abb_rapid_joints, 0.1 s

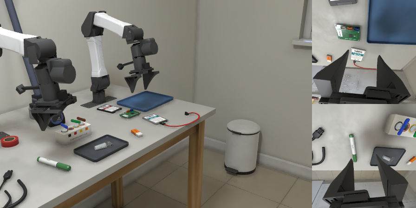R joints 13 19 79 77 83 -7, 385 -213 132, 6 13 -99, -34 93 10, 60. L joints -4 -7 113 60 87 -13, 316 317 112, 25 -4 -97, 17 99 1, 75. Camera 1287 -784 547, -59 74 -33, 79 62 0
T_ROB_R: MoveAbsJ [12.6,19.2,79.1,76.6,83.5,-6.8], vmax, fine, tool0;
T_ROB_R: g_MoveTo 60.1;
T_ROB_L: MoveAbsJ [-3.5,-7.4,112.8,60.4,87.1,-12.9], vmax, fine, tool0;
T_ROB_L: g_MoveTo 75.0;

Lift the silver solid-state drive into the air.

T_ROB_R: MoveAbsJ [17.3,17.7,80.1,74.4,81.7,-9.5], vmax, fine, tool0;
T_ROB_R: g_MoveTo 57.1;
T_ROB_L: MoveAbsJ [0.7,-5.0,116.8,48.4,86.8,-11.4], vmax, fine, tool0;
